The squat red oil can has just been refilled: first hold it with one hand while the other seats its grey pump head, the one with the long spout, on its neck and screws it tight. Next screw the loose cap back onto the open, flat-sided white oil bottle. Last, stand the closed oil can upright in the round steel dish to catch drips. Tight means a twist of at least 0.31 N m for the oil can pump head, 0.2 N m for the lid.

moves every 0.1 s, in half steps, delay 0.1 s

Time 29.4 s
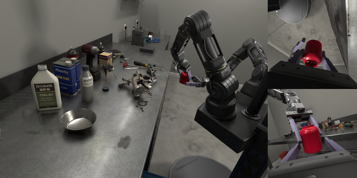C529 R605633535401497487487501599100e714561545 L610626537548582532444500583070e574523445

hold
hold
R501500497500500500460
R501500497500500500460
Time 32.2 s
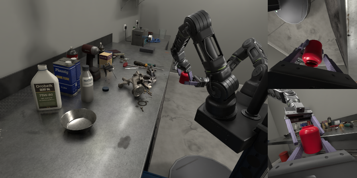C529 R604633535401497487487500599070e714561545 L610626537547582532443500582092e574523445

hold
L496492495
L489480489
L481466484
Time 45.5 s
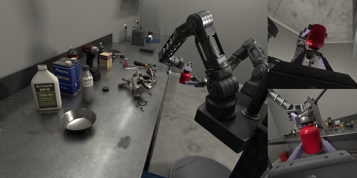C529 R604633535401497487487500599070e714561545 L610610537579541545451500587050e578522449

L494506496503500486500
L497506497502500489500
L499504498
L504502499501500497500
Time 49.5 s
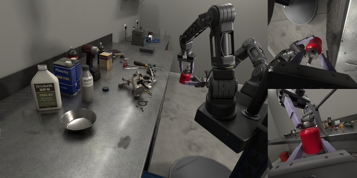C529 R604633535401497487487500599070e714562545 L609615537530592527419509558064e597513444

L495498493468478529500
L497498493473480525500
L499498492479486519500
L498498494487490511500
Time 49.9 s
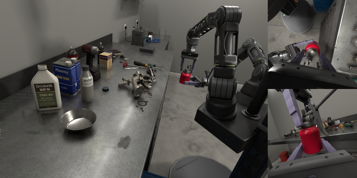C529 R604633535401497487487500599070e714562545 L608615536504600505409501540064e609514453

L499498496493494505500
hold
hold
hold
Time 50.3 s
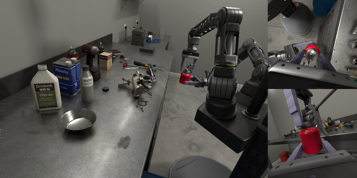C529 R604633535401497487487500599070e714561545 L608614536500600501407500537064e612516456

hold
L501500497500500500460
L501500497500500500460
L499498498500500500460
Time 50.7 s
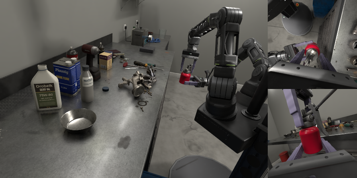C529 R604633535401497487487500599070e714561545 L608615536500600501407500537064e612516456

L499498498500500500460
L499498496500500500460
L499498496501500502490
L499498498501500502490
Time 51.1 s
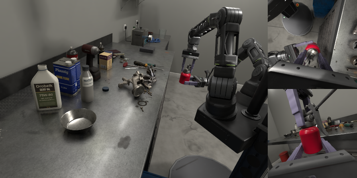C529 R604633535401497487487500599070e714561545 L608615536500600500407500537049e612516457

L499500498500500500490
hold
hold
hold
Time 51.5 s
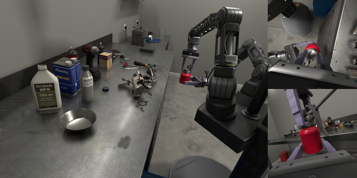C529 R604633535401497487487500599070e714561545 L608615536500600500407500537049e612516457

hold
L499498498500524500500
L499500498500548500500
L499500496502574499500
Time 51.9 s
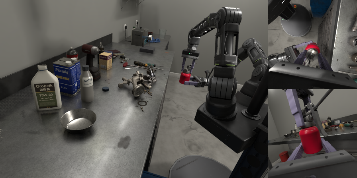C529 R604633535401497488487501599070e714561545 L608615536500600500413500549049e612516457

L499500496503594501500
L499498498501602502500
L499500498500604500500
L499500498500604500500
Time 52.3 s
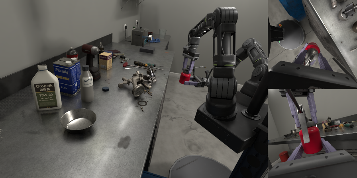C529 R604633535401497487487500599070e714562545 L608615536500600500465500594049e607516456

L499500496502604499500
L499500498502602499500
L499498498500602500500
L499498498501604502500
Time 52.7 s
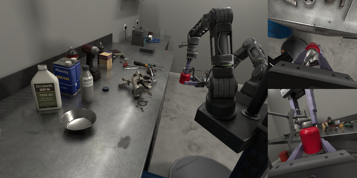C529 R604633535401497487487500599070e714561545 L608615536500600500542500591049e602517456

L501500497502604499500
L500500496500604500500
L499500496500604500500
L499500498500604500500
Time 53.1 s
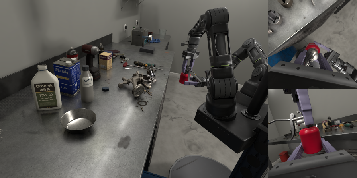C529 R604633535401497487487500599070e714561545 L608615536500600501594500533049e598517456

L499500498500604500500
L501500497500604500500
L500500496500604500500
L499500496501604502500
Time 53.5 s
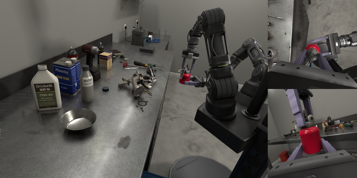C529 R604633535401497487487500599070e714561545 L608615536500600501590500455049e595519457

L499500496501604502500
L499500496500602500500
L499500498500604500500
L499500498501604502500e493504503
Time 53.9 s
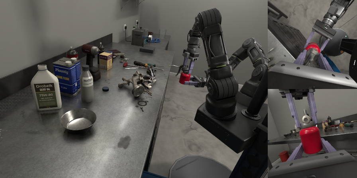C529 R604633535401497487487500599070e714561545 L608615536500600501531501405049e591520457

L499500498501604502500
L499498498501604502500
L499500496500604500500
L499500496500604500500
